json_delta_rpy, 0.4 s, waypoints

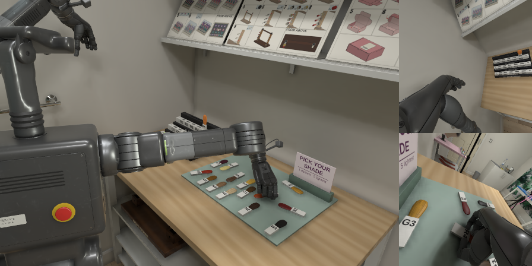R 110 -733 6, -3 -10 -99, -100 8 2, 11, tips 17 28 106, 18 63 107, 6 43 72, -10 40 65, -21 40 58. L 511 -123 508, 7 -4 -100, -86 50 -8, 96, tips 15 12 123, 21 -106 124, 4 -106 125, -13 -107 122, -28 -104 102. Base. Camera -660 -179 650, 87 -30 -39, -31 -95 3

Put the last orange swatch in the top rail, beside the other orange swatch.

{"right": {"position": {"x": 0.7, "y": 0.2, "z": 5.5}, "grip": 0.00, "thumb": {"thumb_x": 1.0, "thumb_y": 7.6, "thumb_z": -2.0}, "index": {"index_x": 1.1, "index_y": -6.9, "index_z": -1.8}, "middle": {"middle_x": 0.0, "middle_y": 0.1, "middle_z": -4.2}, "ring": {"ring_x": 0.0, "ring_y": -0.1, "ring_z": -4.3}, "little": {"little_x": 0.9, "little_y": 1.0, "little_z": -3.2}}, "left": {"position": {"x": -0.2, "y": -0.1, "z": 0.0}}, "base": {"forward": 0.0, "left": 0.1, "turn_left": 0.0}}
